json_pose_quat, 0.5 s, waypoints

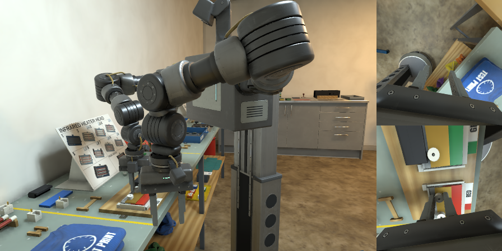R 409 -43 56, 0 0 -100, -84 55 0, 21. L 443 356 146, 0 0 -100, 94 -34 0, 48. Base. Camera 641 867 461, -44 -88 -18, -89 45 -2
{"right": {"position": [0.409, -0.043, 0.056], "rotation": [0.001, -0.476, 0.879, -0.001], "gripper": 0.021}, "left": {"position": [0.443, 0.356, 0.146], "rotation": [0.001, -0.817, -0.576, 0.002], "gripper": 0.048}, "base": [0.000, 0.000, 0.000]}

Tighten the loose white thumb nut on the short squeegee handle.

{"right": {"position": [0.409, -0.043, 0.055], "rotation": [0.001, -0.410, 0.912, -0.002], "gripper": 0.036}}
